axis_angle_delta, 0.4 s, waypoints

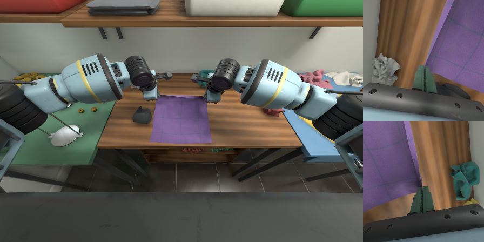R 635 -118 863, 47 9 -88, 88 -4 47, 2. L 646 118 865, 46 -9 -88, -89 -6 -46, 2. Base. Head 0 54. Camera 197 0 1271, 58 0 -81, 0 -100 0

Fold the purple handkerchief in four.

right position: 0.0 0.0 0.2; rotation: -0.44 -0.60 -0.67 0.1; gripper: 0.0
left position: 0.0 0.0 0.2; rotation: 0.69 -0.57 0.46 0.2; gripper: 0.0
base: 0.0 0.0 0.0
head: -0.1 -0.1
